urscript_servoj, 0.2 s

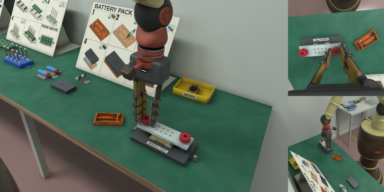R joints 68 16 38 94 0 32 -17, 228 -483 72, 0 0 -100, 78 63 0, 28. Torso joints 260. Base. Camera -232 -329 452, 80 -25 -55, -27 -96 4
servoj([1.1824, 0.2826, 0.6681, 1.6411, 0.0011, 0.5502, -0.2954])
rq_move(201)
set_torso([0.260])
set_base([0.000, 0.000, 0.0000])

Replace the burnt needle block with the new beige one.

servoj([1.1822, 0.2840, 0.6683, 1.6407, 0.0040, 0.5498, 0.1994])
rq_move(210)
set_base([0.000, 0.000, 0.0001])
